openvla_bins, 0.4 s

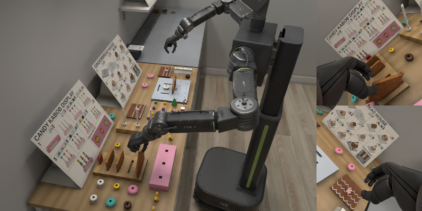R 81 -353 1760, 1 79 61, -100 -3 6, 17, tips 13 25 104, 20 54 105, 5 54 105, -8 34 56, -18 33 50. L -79 183 1114, 1 79 62, 98 12 -17, 20, tips 13 -24 104, 20 -57 105, 5 -56 105, -8 -34 55, -18 -33 50. Base. Camera 969, -1 -79 -62

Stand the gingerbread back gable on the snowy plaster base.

128 128 128 128 128 128 55 128 128 128 128 128 128 128 128 128 128 128 128 128 128 128 129 141 138 128 128 128 61 128 130 128 128 129 128 128 127 128 128 128 129 129 128 129 128 128 128
